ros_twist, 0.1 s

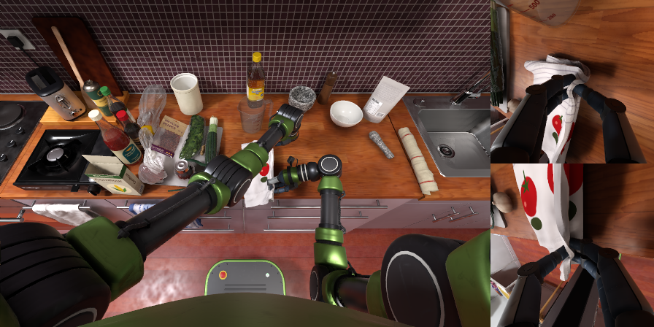R 432 -112 924, 0 46 -89, 0 -89 -46, 0, tips 0 -10 145, 12 2 146, -12 2 146. L 642 -113 924, 17 46 -87, 8 -89 -45, 0, tips 0 9 145, 12 -4 147, -12 -4 146. Base. Head 0 60. Camera 101 -2 1700, 50 0 -87, 0 -100 0

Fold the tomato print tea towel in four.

right_twist: {linear: {x: 0.002, y: -0.021, z: -0.030}, angular: {x: 0.00, y: 0.00, z: 0.00}}
right_gripper: {position: 0.000}
right_thumb: {thumb_x: 0.000, thumb_y: 0.000, thumb_z: 0.000}
right_index: {index_x: 0.000, index_y: 0.000, index_z: 0.000}
right_middle: {middle_x: 0.000, middle_y: 0.000, middle_z: 0.000}
left_twist: {linear: {x: -0.001, y: -0.016, z: -0.037}, angular: {x: 0.00, y: 0.00, z: 0.00}}
left_gripper: {position: 0.000}
left_thumb: {thumb_x: 0.000, thumb_y: 0.000, thumb_z: 0.000}
left_index: {index_x: 0.000, index_y: 0.000, index_z: 0.000}
left_middle: {middle_x: 0.000, middle_y: 0.000, middle_z: 0.000}
cmd_vel: {linear: {x: 0.000, y: 0.000}, angular: {z: 0.00}}
head: {pan: 0.00, tilt: 0.00}
